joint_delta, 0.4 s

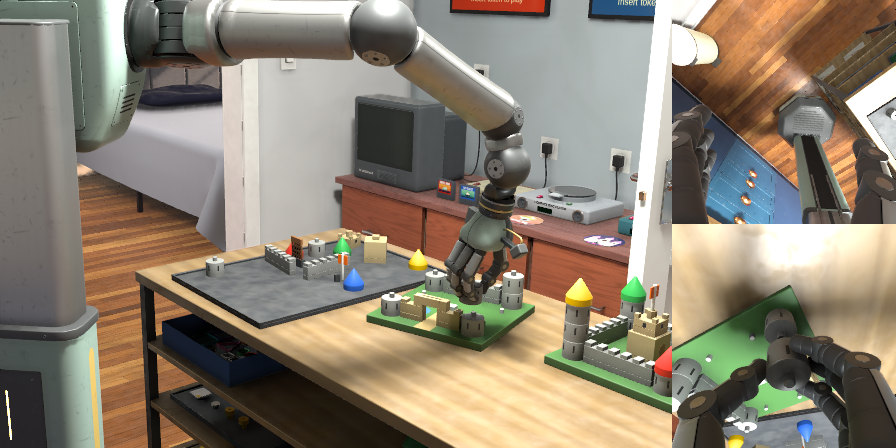R joints 78 115 -114 76 -56 26 -74, 128 -727 103, 14 18 -97, -62 78 5, 33, tips 0 -23 144, 23 14 145, 0 28 147, -23 16 145. L joints 143 38 -130 107 -76 37 -121, 499 252 424, 0 0 -100, 0 -100 0, 126, tips 0 76 145, 23 -74 147, 0 -74 147, -23 -74 147. Torso joints 854. Base. Camera -1348 -641 613, 96 10 -26, 11 -99 1

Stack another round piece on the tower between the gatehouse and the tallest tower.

R510488469480523505512485t500523490i500494498m500476492r500492497 L500501500501500500500500 B500500500
